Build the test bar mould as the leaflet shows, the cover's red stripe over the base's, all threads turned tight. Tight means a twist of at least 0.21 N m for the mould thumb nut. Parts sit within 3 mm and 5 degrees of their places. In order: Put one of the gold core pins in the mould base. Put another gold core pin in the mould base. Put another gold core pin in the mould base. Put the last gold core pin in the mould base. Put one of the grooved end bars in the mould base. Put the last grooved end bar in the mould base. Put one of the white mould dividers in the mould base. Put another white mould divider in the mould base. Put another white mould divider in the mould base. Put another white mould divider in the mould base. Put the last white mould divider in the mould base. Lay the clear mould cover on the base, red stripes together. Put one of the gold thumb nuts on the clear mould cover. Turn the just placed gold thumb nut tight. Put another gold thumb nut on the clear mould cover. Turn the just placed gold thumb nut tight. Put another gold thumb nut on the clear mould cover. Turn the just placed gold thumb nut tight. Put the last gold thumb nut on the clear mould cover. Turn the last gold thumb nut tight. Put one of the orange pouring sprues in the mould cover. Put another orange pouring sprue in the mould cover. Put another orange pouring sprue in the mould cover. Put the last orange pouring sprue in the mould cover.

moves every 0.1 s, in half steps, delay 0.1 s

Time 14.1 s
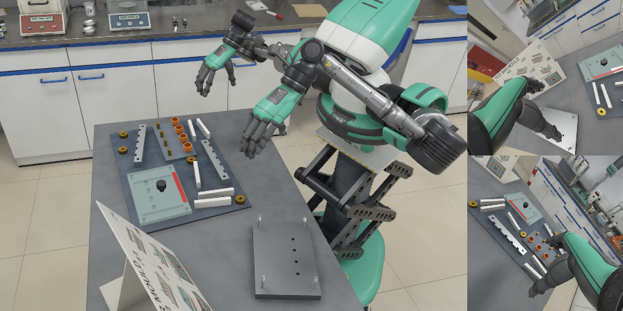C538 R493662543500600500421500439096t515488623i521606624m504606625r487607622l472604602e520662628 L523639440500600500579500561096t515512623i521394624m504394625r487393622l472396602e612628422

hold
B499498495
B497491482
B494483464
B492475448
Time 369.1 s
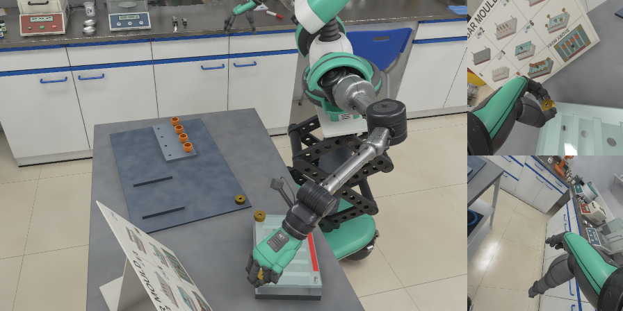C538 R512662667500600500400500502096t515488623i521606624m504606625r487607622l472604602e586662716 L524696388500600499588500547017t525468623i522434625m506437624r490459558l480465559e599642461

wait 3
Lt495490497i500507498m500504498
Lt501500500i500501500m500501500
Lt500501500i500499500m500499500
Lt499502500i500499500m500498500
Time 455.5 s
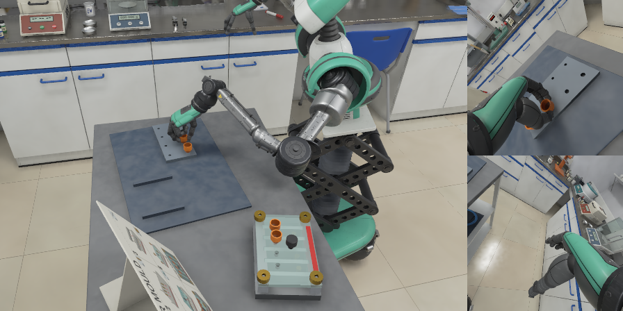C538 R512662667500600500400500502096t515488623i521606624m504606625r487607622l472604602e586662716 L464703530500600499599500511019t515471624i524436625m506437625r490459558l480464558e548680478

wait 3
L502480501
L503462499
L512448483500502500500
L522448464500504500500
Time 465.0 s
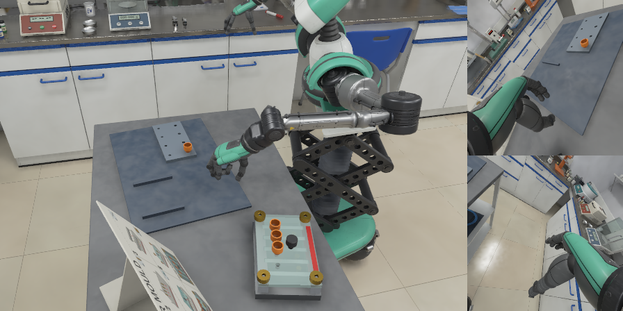C538 R512662667500600500400500502096t515488623i521606624m504606625r487607622l472604602e586662716 L500683463500600501598500479037t515479624i523427626m506427625r490460566l479461559e605634464

L442508595500496500500
L443510593
L445510594500498500500
L444512596500498500500
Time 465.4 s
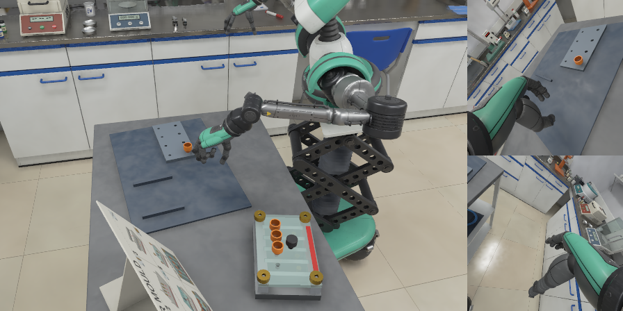C538 R512662667500600500400500502096t515488623i521606624m504606625r487607622l472604602e586662716 L490685480500600500598500481037t515479624i523427626m506427625r490460566l479461559e597637462

L444512596500496500500
L445514594
L445518592499498502500
L447520588499498502500
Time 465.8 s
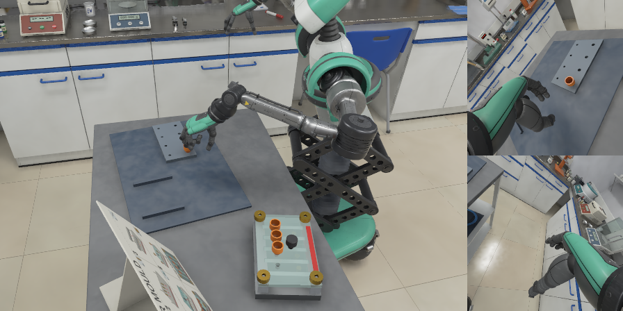C538 R512662667500600500400500502096t515488623i521606624m504606625r487607622l472604602e586662716 L478688502500600500599500483037t515479624i523427626m506427625r490460566l479461559e574657461

L454520576
L465522561498498499500
L480528537
L490528518
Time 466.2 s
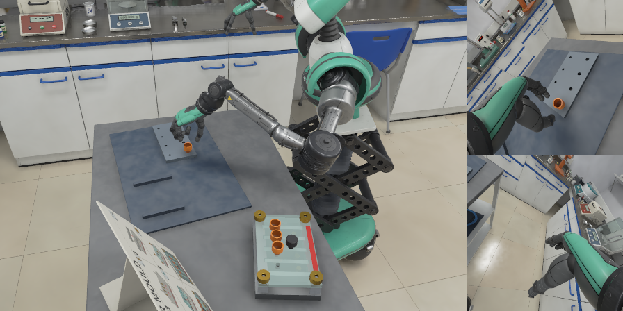C538 R512662667500600500400500502096t515488623i521606624m504606625r487607622l472604602e586662716 L470692515500600500599500484037t515479624i523427626m506427625r490460566l479461559e562668466

L498518504
hold
L502502501
hold
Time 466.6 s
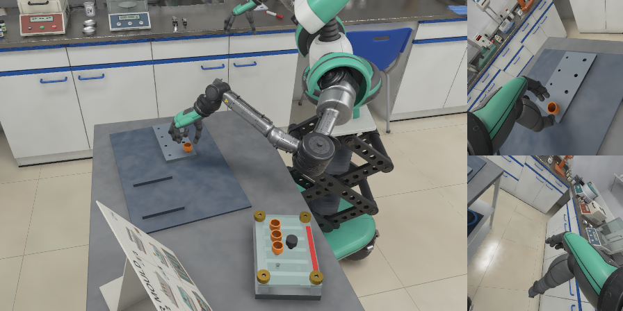C538 R512662667500600500400500502096t515488623i521606624m504606625r487607622l472604602e586662716 L469696517500600499599499484037t515479624i523427626m506427625r490460566l479461559e560670467

hold
hold
L500514500
L498526499501500503500
L498532499
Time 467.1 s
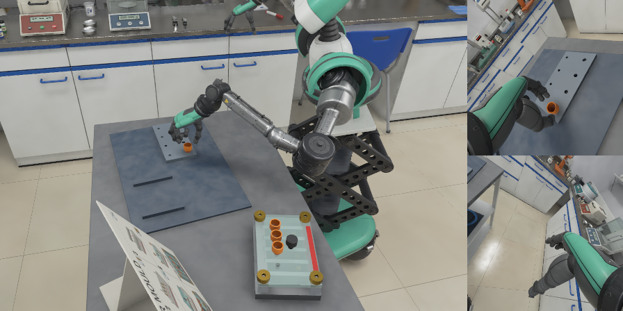C538 R512662667500600500400500502096t515488623i521606624m504606625r487607622l472604602e586662716 L469698517500600499599499484037t515479624i523427626m506427625r490460566l479461559e561671467

L501526498
L503518499
L500512500
hold
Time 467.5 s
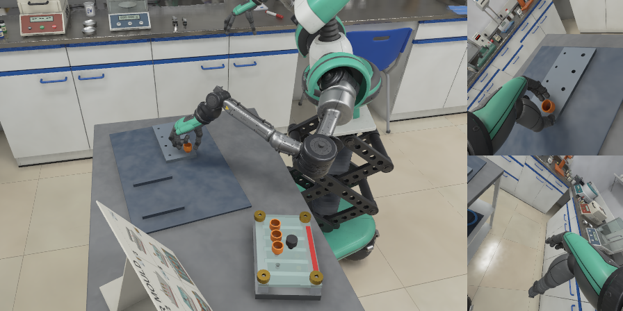C538 R512662667500600500400500502096t515488623i521606624m504606625r487607622l472604602e586662716 L469702517499600500599501484037t515479624i523427626m506427625r490460566l479461559e562671467

hold
hold
Lt500498500i500504500m500503500
Lt500492500i500506500m500505500
Lt500495500i500506500m500505500
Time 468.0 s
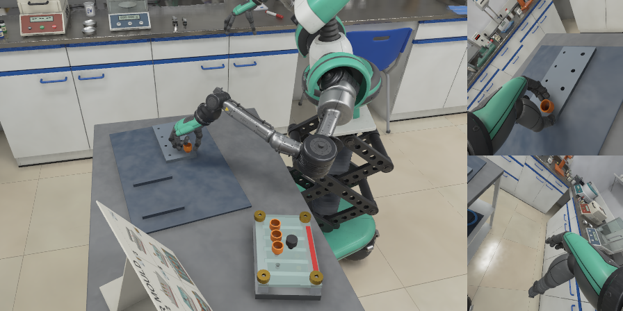C538 R512662667500600500400500502096t515488623i521606624m504606625r487607622l472604602e586662716 L468703517499600500599501484036t515479624i523428626m506428625r490460566l479461559e562671467

Lt500496500i500506500m500505500
Lt500497500m500505500
hold
Lt500497499i500504499m500502499
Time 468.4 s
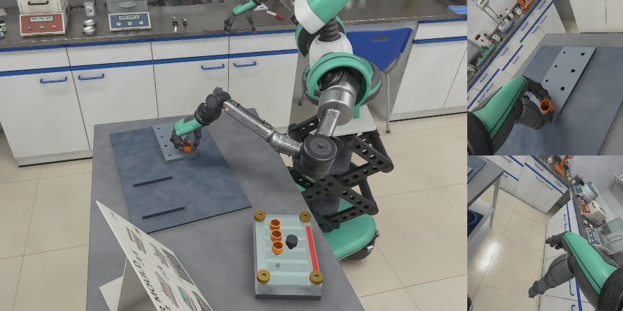C538 R512662667500600500400500502096t515488623i521606624m504606625r487607622l472604602e586662716 L468703517499600500599501484023t515473624i523435626m506435625r490460566l479461559e562671467

Lt501488497i499508498m500505498r500500498l500499498
Lt502481494i499510496m500508496r500500497l501500497
Lt502483495i499509497m500507497r500500497l501500497
Lr500500497l501499497
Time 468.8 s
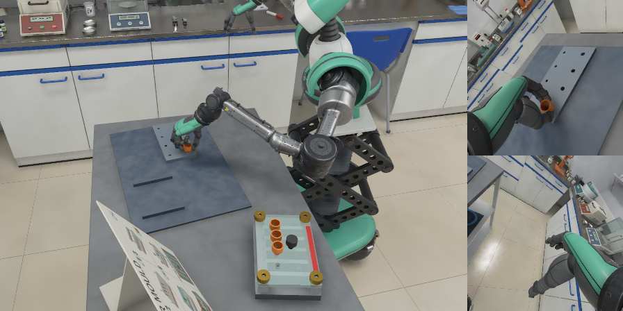C538 R512662667500600500400500502096t515488623i521606624m504606625r487607622l472604602e586662716 L468703517499600500599501484019t515471624i524437625m506436625r490460563l479461557e562671467

Lt501485496r500500497l501500497
Lr500500497l500500498
Lr500499497l500500498
Lt502485496l502502503
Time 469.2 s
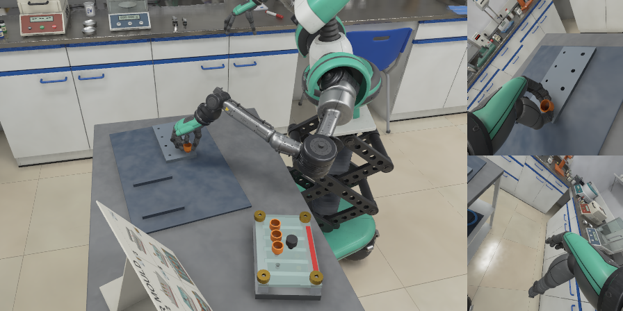C538 R512662667500600500400500502096t515488623i521606624m504606625r487607622l472604602e586662716 L468703517499600500599501484020t515471624i524437625m507436625r490460560l479461554e562671467

Ll502502503
hold
Ll502502503
hold
hold
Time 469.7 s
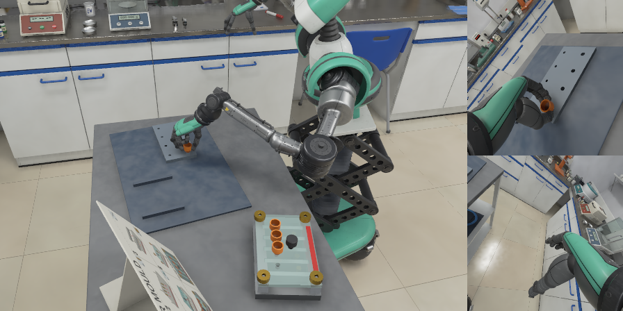C538 R512662667500600500400500502096t515488623i521606624m504606625r487607622l472604602e586662716 L468703517499600500599501484020t515472624i524437625m507436625r490459559l481465558e562671467

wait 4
L502480501
L503460497
L511446481
L522448459498498499500
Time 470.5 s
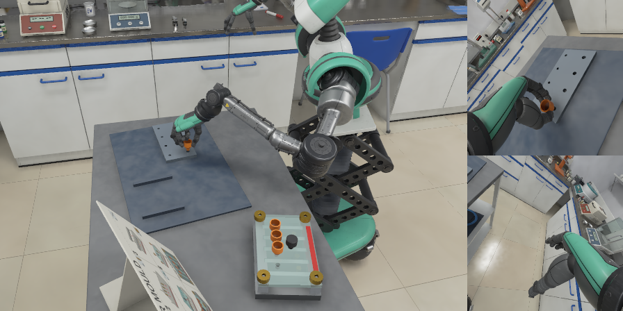C538 R512662667500600500400500502096t515488623i521606624m504606625r487607622l472604602e586662716 L469697516499600500599501484020t515472624i524437625m507436625r490459559l481465558e562669466

L537454433
L548466414501496498500
L554474404
L555480402500496500500e602384489
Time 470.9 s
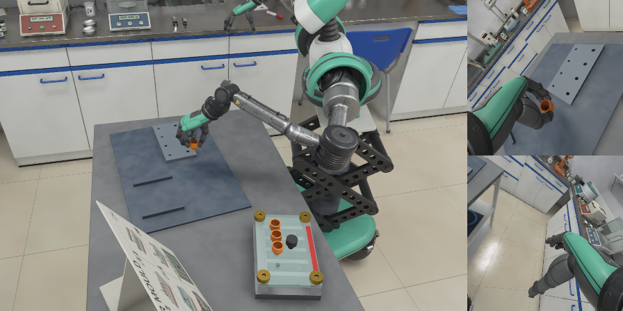C538 R512662667500600500400500502096t515488623i521606624m504606625r487607622l472604602e586662716 L478689500500600500599500486020t515472624i524437625m507436625r490459559l481465558e577654460

L555482402500496500500
L555482402
L554484399501496498500
L554486399500496500500
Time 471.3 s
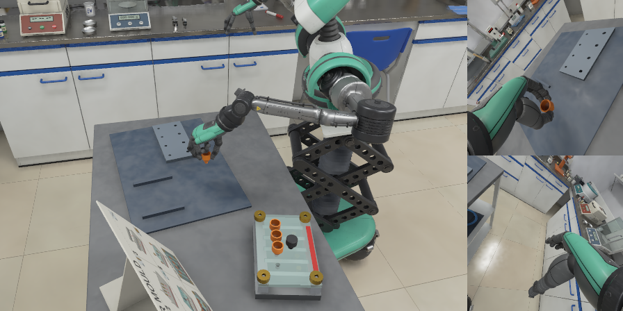C538 R512662667500600500400500502096t515488623i521606624m504606625r487607622l472604602e586662716 L488686480500600500599500489020t515472624i524437625m507436625r490459559l481465558e595635462

L554488399500496500500
L555488402500496500500
L556488400501496498500
L556490400501496498500
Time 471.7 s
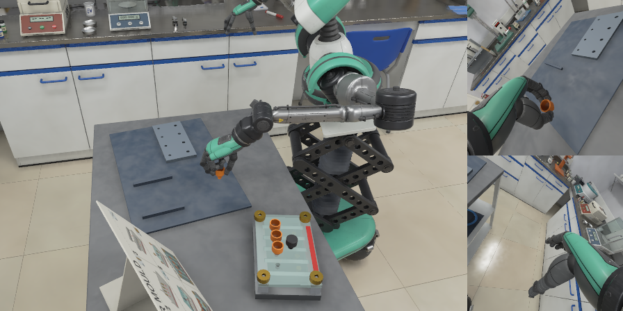C538 R512662667500600500400500502096t515488623i521606624m504606625r487607622l472604602e586662716 L498684463499600500600501491020t515471624i524437625m507436625r490459559l481465558e604631465

L556492400
L555492402500496500500
L555492402
L555494402498496499500
